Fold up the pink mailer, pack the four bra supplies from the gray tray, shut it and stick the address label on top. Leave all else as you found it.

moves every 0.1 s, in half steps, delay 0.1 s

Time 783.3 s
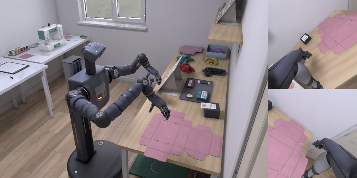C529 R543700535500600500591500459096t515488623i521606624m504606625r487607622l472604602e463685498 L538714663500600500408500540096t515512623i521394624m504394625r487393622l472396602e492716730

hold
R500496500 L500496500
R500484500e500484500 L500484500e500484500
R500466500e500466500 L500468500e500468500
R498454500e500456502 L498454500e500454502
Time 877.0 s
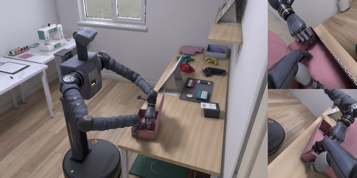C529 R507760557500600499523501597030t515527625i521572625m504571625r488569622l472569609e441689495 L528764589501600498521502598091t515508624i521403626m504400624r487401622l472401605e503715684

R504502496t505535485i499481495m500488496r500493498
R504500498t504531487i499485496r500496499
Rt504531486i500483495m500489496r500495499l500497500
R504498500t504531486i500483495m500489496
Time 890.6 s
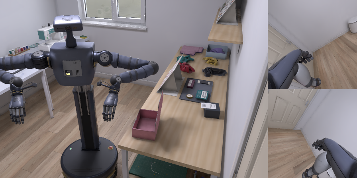C529 R337698518506598480529479407090t515494625i521600625m504599625r487599622l472600605e261648590 L463698521496598480522521595068t515495625i521411626m504411626r487411622l473409609e534658610

B495501429
B495501433
B496501437
B496501441
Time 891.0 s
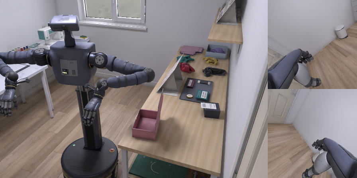C529 R314697535502598479508479403090t515494625i521600625m504599625r487599622l472600605e255648623 L438698512491598481542521588068t515495625i521411626m504411626r487411622l473409609e526658582

B497501445
B497501450
L502500500 B497501455
R502500500 B497501461
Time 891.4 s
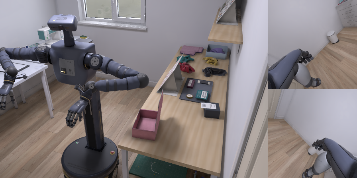C529 R298698553498598479490479403090t515494625i521600625m504599625r487599622l472600605e256648654 L415698508488598483557521579068t515495625i521411626m504411626r487411622l473409609e513658559

R502500500 B498501467
B499501473
B499501479
L502502500 B499501485
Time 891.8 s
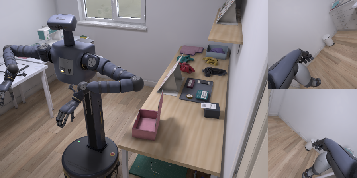C529 R292698563496598479482479404090t515494625i521600625m504599625r487599622l472600605e258648666 L405698508487598484564521574068t515495625i521411626m504411626r487411622l473409609e507658550

R501500498 B500501491
B499501496
B494501497
B487501497
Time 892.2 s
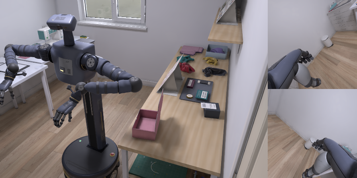C529 R291698565495598480480479404090t515494625i521600625m504599625r487599622l472600605e259648669 L403698508486598484565521573068t515495625i521411626m504411626r487411622l473409609e505658549

B478501498
R502496508 B469501499
B461500499
B454500498
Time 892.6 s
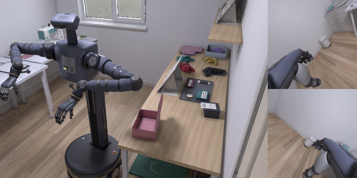C529 R293698578495598480477479405090t515494625i521600625m504599625r487599622l472600605e264648681 L403698517486598485568521571068t515495625i521411626m504411626r487411622l473409609e507658553

L502498501 B448500495
B443500492
B439500491
B435500489
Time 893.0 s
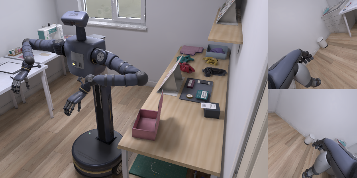C529 R303698603494598480473479406090t515494625i521600625m504599625r487599622l472600605e277648706 L411698538485598485570521568068t515495625i521411626m504411626r487411622l473409609e515658569

B433500487
B432499486
B432499486
B432500483
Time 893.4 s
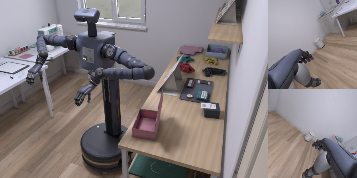C529 R318698637493598480469479407090t515494625i521600625m504599625r487599622l472600605e299648744 L423698567484598486574521564068t515495625i521411626m504411626r487411622l473409609e529658595

B434500481
B438500484
B442499485
B447500485
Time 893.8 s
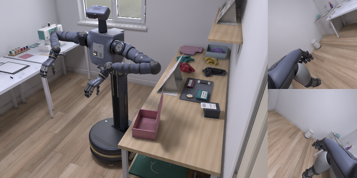C529 R332697666492598480464479409090t515494625i521600625m504599625r487599622l472600605e318648774 L433697591484598487577521561068t515495625i521411626m504411626r487411622l473409609e540658613

B453500485
B460500487
B467499491
B475499493
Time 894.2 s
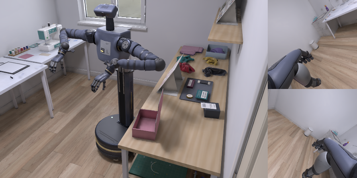C529 R341697685491598481461479410090t515494625i521600625m504599625r487599622l472600605e331648793 L440697606483598487579521558068t515495625i521411626m504411626r487411622l473409609e548658625

B484499494
B493499495
B499499501
B501499512
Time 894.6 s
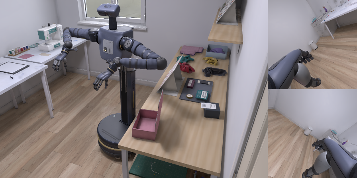C529 R344697689491598481460479411090t515494625i521600625m504599625r487599622l472600605e334648798 L441698610483598487579521557068t515495625i521411626m504411626r487411622l473409609e549658627

B501499526
R504498498 L504500500 B502499539
B502499548
L504500498 B502499556
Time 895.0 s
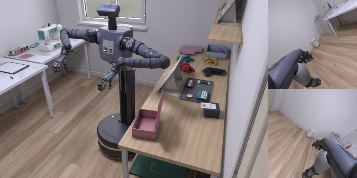C529 R348697678493598480468479408090t515494625i521600625m504599625r487599622l472600605e330648788 L451698608484598486574521564068t515495625i521411626m504411626r487411622l473409609e556658633

B503499563
R500500500 B504499569
R502500499 B504499574
B504499577
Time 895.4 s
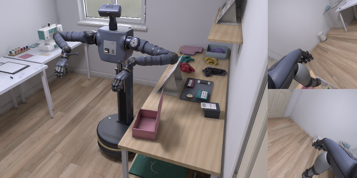C529 R361698656497598479487479403090t515494625i521600625m504599625r487599622l472600605e322648761 L476698607487598483560521577068t515495625i521411626m504411626r487411622l473409609e574657652

L502500502 B504499578
B504499576
B504499573
B504499569
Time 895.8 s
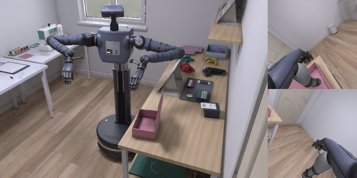C529 R382698633502598479509479403090t515494625i521600625m504599625r487599622l472600605e320648727 L506698613491598481541521589068t515495625i521411626m504411626r487411622l473409609e590657679

B504499563
B503499554
B503499544
B503499533
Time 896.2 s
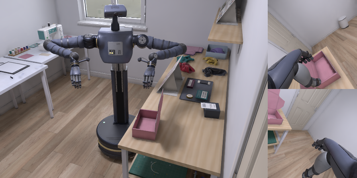C529 R401698619505598480527479406090t515494625i521600625m504599625r487599622l472600605e323648699 L527698621495598480524521595068t515495625i521411626m504411626r487411622l473409609e598657703

R496500501 L498500500 B502499522
L497500497 B501499511
R498500501
hold
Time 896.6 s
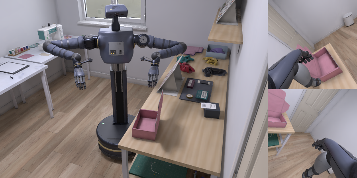C529 R408698615507598480532479408090t515494625i521600625m504599625r487599622l472600605e326648688 L533698625496598479518521596068t515495625i521411626m504411626r487411622l473409609e599657713

hold
hold
hold
hold
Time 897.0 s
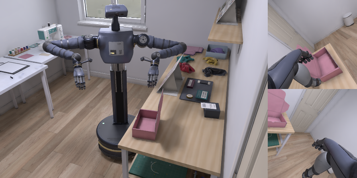C529 R407698616507598480532479408090t515494625i521600625m504599625r487599622l472600605e326648688 L533698624496598479518521596068t515495625i521411626m504411626r487411622l473409609e599658712

B500500500
Le501490498
Le501482496
hold
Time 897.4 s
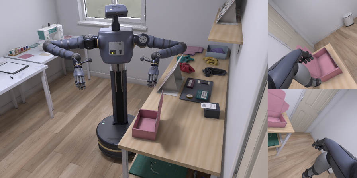C529 R407697616507598480532479408090t515494625i521600625m504599625r487599622l472600605e326648688 L533698624496598479518521596068t515495625i521411626m504411626r487411622l473409609e599657712

Le502484499
hold
Le502484499
hold
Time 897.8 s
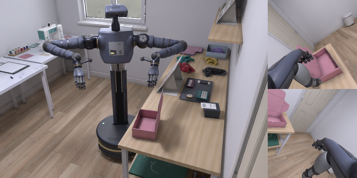C529 R407698616507598480532479408090t515494625i521600625m504599625r487599622l472600605e326648688 L533698625496598480518521596068t515495625i521411626m504411626r487411622l473409609e600653712

hold
hold
hold
R500504500 L500504500
R500516500e500514500 L500516500e500514500
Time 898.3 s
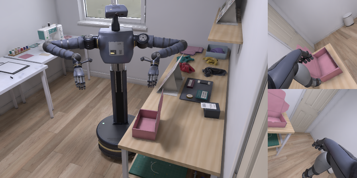C529 R407698616507598480532479408090t515494625i521600625m504599625r487599622l472600605e326648688 L533698625496598479518521596068t515495625i521411626m504411626r487411622l473409609e600652712

R500532500e500530500 L500532500e500530500
R500544500e500540500 L500544500e500538500
R500546500e500540500 L500546500e500540500
R500542500e500540500 L500540500e500540500
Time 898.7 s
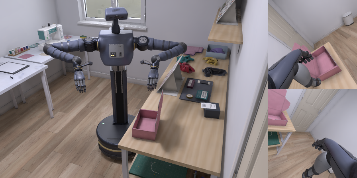C529 R407707616507598480532479408090t515494625i521600625m504599625r487599622l472600605e326656688 L533707625496598480518521596068t515495625i521411626m504411626r487411622l473409609e600660712

R500538500e500540500 L500538500e500540500
R500538500e500540500 L500538500e500538500
R500536500e500536500 L500536500e500536500
R500534500e500534500 L500534500e500536500
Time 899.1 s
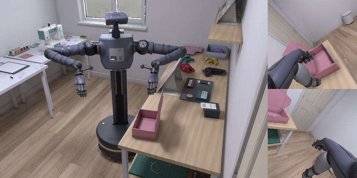C529 R407714615507598480532479408090t515494625i521600625m504599625r487599622l472600605e326662688 L533715625496598479518521596068t515495625i521411626m504411626r487411622l473409609e600666712

R500532500e500536500 L500532500e500536500
R499522502e499532502 L500522500e500532500
hold
hold
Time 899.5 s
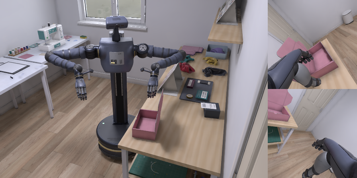C529 R407720616507598480532479408090t515494625i521600625m504599625r487599622l472600605e326670688 L533721624496598479519521596068t515495625i521411626m504411626r487411622l473409609e600674712

hold
hold
hold
L554506508502494499500
L607510520505490497500
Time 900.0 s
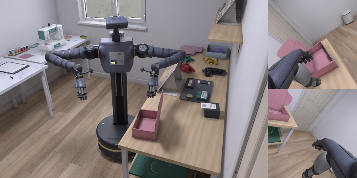C529 R407720616507598480532479408090t515494625i521600625m504599625r487599622l472600605e326670689 L533720624496598479518521596068t515495625i521411626m504411626r487411622l473409609e600674712

L623512541505488497500
L616514560504486499500e483410599
R500500500 L609514568507486498500e473414590
L606512571507486498500e466418579
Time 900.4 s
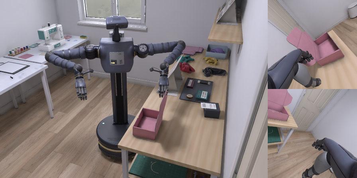C529 R407720616507598480532479408090t515494625i521600625m504599625r487599622l472600605e326670689 L557723633499599483510517598068t515495625i521411626m504411626r488411622l473409609e599656732

L606514570507486498500
L610514566507486498500
L607516561507488498500
L602514556507488498500
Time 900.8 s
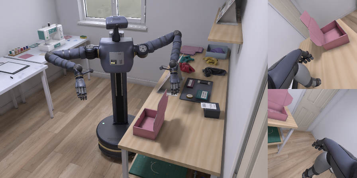C529 R407720616507598480532479408090t515494625i521600625m504599625r487599622l472600605e326670688 L584726650503599488499512599068t515495625i521411626m504411626r488411622l473409609e589634745

L589512550505492497500
L575510543505500497500e475428424
L565510542e483454430
L564514557506510502500e492474435
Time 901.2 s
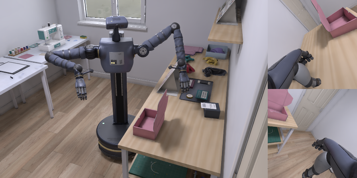C529 R407720616507598480532479408090t515494625i521600625m504599625r487599622l472600605e326670688 L603729661505600492495508600068t515495625i521411626m504411626r488411622l473409609e584618730

L574518581508526502500e504494439
L571530598508540502500e521522452
L563544602509546505500e536552471
L548570585509540505500e547576489
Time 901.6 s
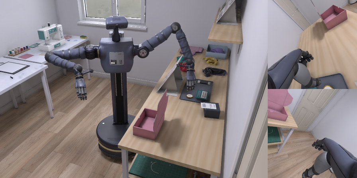C529 R407720616507598480532479408090t515494625i521600625m504599625r487599622l472600605e326670689 L618734680502600497518503598068t515495625i521411626m504411626r488411622l473409609e588623720

L528600554505524504500e550594500
L513590525502512501500
L504544507
L498508499
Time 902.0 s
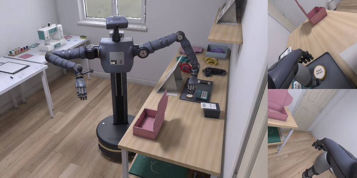C529 R408720616507598480532479408090t515494625i521600625m504599625r487599622l472600605e326670689 L624751690499600500534500594068t515495625i521411626m504411626r488411622l473409609e595637720

hold
hold
hold
L502500499
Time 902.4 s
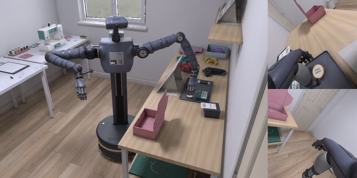C529 R407720616507598480532479408090t515494625i521600625m504599625r487599622l472600605e326670688 L624752690500600500534500594068t515495625i521411626m504411626r488411622l473409609e595638720

hold
L501498498
hold
hold
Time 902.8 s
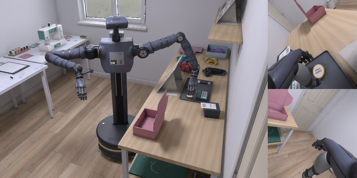C529 R407720616507598480532479408090t515494625i521600625m504599625r487599622l472600605e326670688 L624752690500600500534500594068t515495625i521411626m504411626r488411622l473409609e595638720

hold
L499518502
L501534504
L501540502
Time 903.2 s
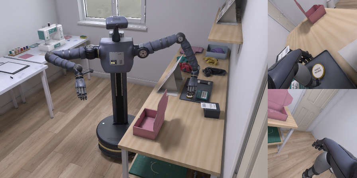C529 R407720616507598480532479408090t515494625i521600625m504599625r487599622l472600605e326670688 L624755690500600500534500594068t515495625i521411626m504411626r488411622l473409609e596639720

L502538501
L500528500
L499518502
L499508502
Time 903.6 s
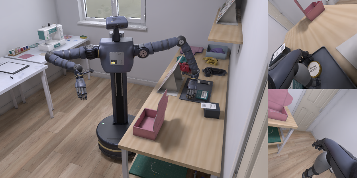C529 R407720616507598480532479408090t515494625i521600625m504599625r487599622l472600605e326670688 L625762690500600500534500594068t515495625i521411626m504411626r488411622l473409609e598646721

hold
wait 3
L498498499
hold
hold
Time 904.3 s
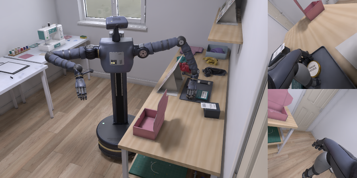C529 R407720616507598480532479408090t515494625i521600625m504599625r487599622l472600605e326670688 L624762690500600500534500594068t515495625i521411626m504411626r488411622l473409609e598647721

hold
Lt500496500i500502500m500505500r500504500l500505501
Ll500505501
Lm500505500r500504500l500504500
Lt500497500i500502500m500505500r500505500l499499499
Lt500497500i500502500m500505500r500505500l499497498
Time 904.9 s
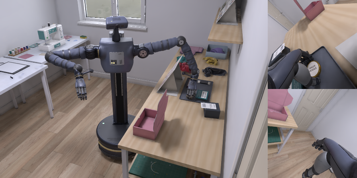C529 R407720616507598480532479408090t515494625i521600625m504599625r487599622l472600605e326670688 L624762690500600500534500594062t515491625i521413626m504416626r488415622l474417611e598646721

Lt500497500i500502500m500505500r500505500l499494498
Lt500496500i500503500m500506500r500505500l499492498
Lt499501500m500500499r500505500
Li500503500r500505500
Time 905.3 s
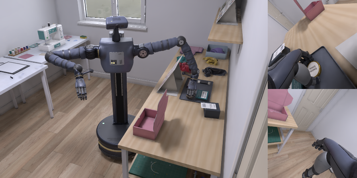C529 R407720616507598480532479408090t515494625i521600625m504599625r487599622l472600605e326670688 L624762690500600500534500594056t516489625i521416626m504420626r488421622l474415610e598646721

Li500503499r500505500
Li500504499r500506500
Li500505500r500506500
Li500505500r500506500
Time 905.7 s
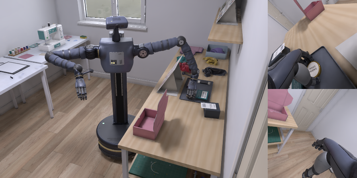C529 R407720616507598480532479408090t515494625i521600625m504599625r487599622l472600605e326670688 L624762690500600500534500594056t515490625i521420625m504420625r488427622l473410609e598646721

Li500505500r500506500
Lt500497500i501500500r500495500
Lt501491499i500501500m500501500r500493500
Lt501486499i500503500m500503500r500494499
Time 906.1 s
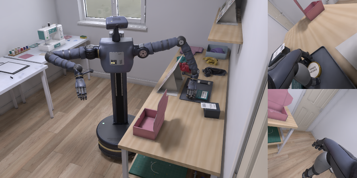C529 R407720616507598480532479408090t515494625i521600625m504599625r487599622l472600605e326670688 L624762690500600500534500594055t515492625i521423625m504420625r488432622l473410609e598646721

Li500505499
Lt500489499i500509499m500505500r500502499
Li500510499r500501500
Lm500505499
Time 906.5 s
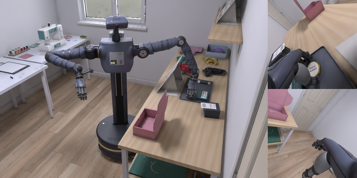C529 R407720616507598480532479408090t515494625i521600625m504599625r487599622l472600605e326670688 L624762691500600500534500594052t515488624i521422625m504420625r488427621l473410609e598646721

Lt501488499r500501500
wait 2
L499496502
L499486502
L500466500
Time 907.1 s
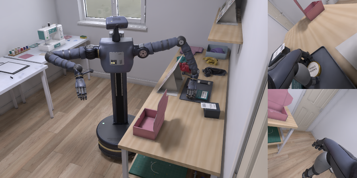C529 R407720616507598480532479408090t515494625i521600625m504599625r487599622l472600605e326670688 L624762691500600500534500594051t515488624i521423626m504421625r488428621l473410609e598645721

L500444500
L498430499
L498426499
L500442500
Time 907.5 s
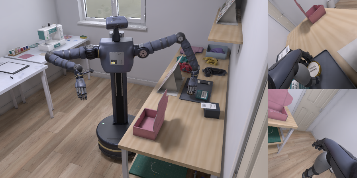C529 R407720616507598480532479408090t515494625i521600625m504599625r487599622l472600605e326670688 L624751691500600500534500594051t515488624i521423626m504421625r488428621l473410609e595637721

L500474500
L500496500
hold
hold
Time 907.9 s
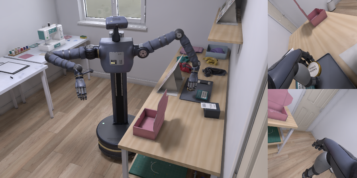C529 R407720616507598480532479408090t515494625i521600625m504599625r487599622l472600605e326670688 L624744691500600500534500594051t515488624i521423626m504421625r488428621l473410609e592631720

hold
hold
L501500496
L501500490496500499500
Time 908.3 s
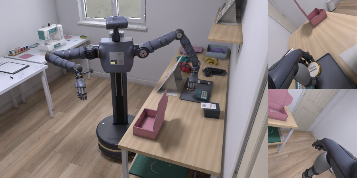C529 R407720616507598480532479408090t515494625i521600625m504599625r487599622l472600605e326670688 L624744691500600500534500594051t515488624i521423626m504421625r488428621l473410609e592631720

L502498480492500498500
L503496468490500497500
L502494459487500494500e501504519
L502490451485498493500e502508528
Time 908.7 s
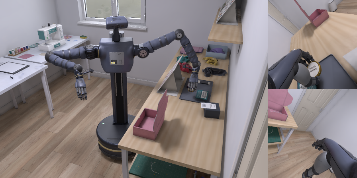C529 R407720616507598480532479408090t515494625i521600625m504599625r487599622l472600605e326670688 L625743686502600496534504594051t515488624i521423626m504421625r488428621l473410609e593632721

L502488444481498492500e502510530
L501484440480498492500e502510530
L500480437478496491500e503514532
L499478435476496491500e502518534
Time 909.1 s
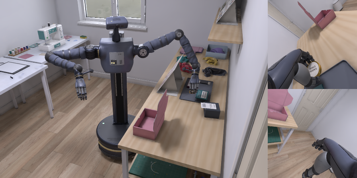C529 R407720616507598480532479408090t515494625i521600625m504599625r487599622l472600605e326670688 L625740671508598480533516593051t515488624i521423626m504421625r488428621l473410609e593634729

L497476434476496489500e502520534
L497470432474496488500e502522536
L495466434472496488500e504530535
L492464435474498488500e502530534
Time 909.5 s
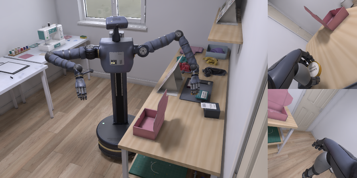C529 R407720616507598480532479408090t515494625i521600625m504599625r487599622l472600605e326670688 L625735658516592465532529590051t515488624i521423626m504421625r488428621l473410609e594638735

L490460436474498488500e503534530
L489456438474498488500e504540528
L489454440474498488500
L488452444476498489500
